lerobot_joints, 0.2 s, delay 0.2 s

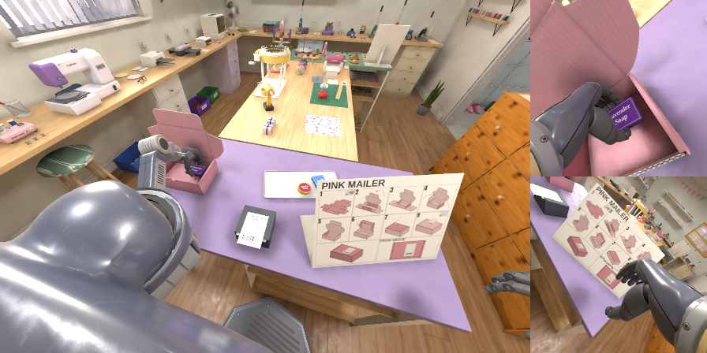R joints 102 74 -76 107 111 -74 -47, 378 -340 1012, 12 13 -98, 65 73 18, 60, tips 15 9 125, 21 84 126, 4 84 125, -13 85 121, -28 87 109. L joints 86 42 -41 76 45 -75 -27, 405 603 861, 0 0 -100, -96 -27 0, 48, tips 15 -13 124, 21 -75 126, 5 -76 125, -12 -76 122, -27 -90 109. Torso joints 571. Base. Head 32 48. Camera 99 42 1430, 56 36 -74, 53 -85 0
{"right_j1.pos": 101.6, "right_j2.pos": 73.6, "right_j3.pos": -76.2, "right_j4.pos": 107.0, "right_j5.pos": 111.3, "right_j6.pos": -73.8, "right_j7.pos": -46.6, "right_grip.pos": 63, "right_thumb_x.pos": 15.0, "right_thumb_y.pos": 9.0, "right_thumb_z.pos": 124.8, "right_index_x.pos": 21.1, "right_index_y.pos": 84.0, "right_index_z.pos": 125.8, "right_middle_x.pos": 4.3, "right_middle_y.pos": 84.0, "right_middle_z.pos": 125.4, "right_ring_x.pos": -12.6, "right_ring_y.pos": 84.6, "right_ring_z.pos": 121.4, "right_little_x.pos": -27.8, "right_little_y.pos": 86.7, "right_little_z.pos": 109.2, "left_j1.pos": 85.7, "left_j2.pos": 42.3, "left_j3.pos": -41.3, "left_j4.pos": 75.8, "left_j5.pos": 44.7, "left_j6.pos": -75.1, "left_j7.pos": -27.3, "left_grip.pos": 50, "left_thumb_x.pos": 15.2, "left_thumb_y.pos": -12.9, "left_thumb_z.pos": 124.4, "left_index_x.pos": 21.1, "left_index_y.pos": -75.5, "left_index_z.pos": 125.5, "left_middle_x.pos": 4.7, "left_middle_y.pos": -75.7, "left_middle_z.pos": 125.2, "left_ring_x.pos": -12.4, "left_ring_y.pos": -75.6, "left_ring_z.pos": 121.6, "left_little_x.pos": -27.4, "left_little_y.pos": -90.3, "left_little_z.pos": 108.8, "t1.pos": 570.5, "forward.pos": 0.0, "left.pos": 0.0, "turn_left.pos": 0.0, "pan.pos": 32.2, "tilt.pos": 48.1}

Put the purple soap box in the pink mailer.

{"right_j1.pos": 101.7, "right_j2.pos": 73.5, "right_j3.pos": -76.3, "right_j4.pos": 107.0, "right_j5.pos": 111.2, "right_j6.pos": -73.8, "right_j7.pos": -46.6, "right_grip.pos": 63, "right_thumb_x.pos": 15.0, "right_thumb_y.pos": 8.8, "right_thumb_z.pos": 124.8, "right_index_x.pos": 21.1, "right_index_y.pos": 84.2, "right_index_z.pos": 125.8, "right_middle_x.pos": 4.3, "right_middle_y.pos": 84.1, "right_middle_z.pos": 125.4, "right_ring_x.pos": -12.6, "right_ring_y.pos": 84.8, "right_ring_z.pos": 121.4, "right_little_x.pos": -27.7, "right_little_y.pos": 86.4, "right_little_z.pos": 109.2, "left_j1.pos": 86.3, "left_j2.pos": 39.6, "left_j3.pos": -43.3, "left_j4.pos": 72.5, "left_j5.pos": 44.4, "left_j6.pos": -69.6, "left_j7.pos": -30.1, "left_grip.pos": 34, "left_thumb_x.pos": 14.7, "left_thumb_y.pos": -25.1, "left_thumb_z.pos": 123.3, "left_index_x.pos": 20.9, "left_index_y.pos": -69.4, "left_index_z.pos": 124.6, "left_middle_x.pos": 4.9, "left_middle_y.pos": -71.9, "left_middle_z.pos": 124.3, "left_ring_x.pos": -12.4, "left_ring_y.pos": -73.6, "left_ring_z.pos": 121.3, "left_little_x.pos": -27.3, "left_little_y.pos": -90.4, "left_little_z.pos": 108.9, "t1.pos": 571.0, "forward.pos": 0.0, "left.pos": 0.0, "turn_left.pos": 0.0, "pan.pos": 32.0, "tilt.pos": 48.1}
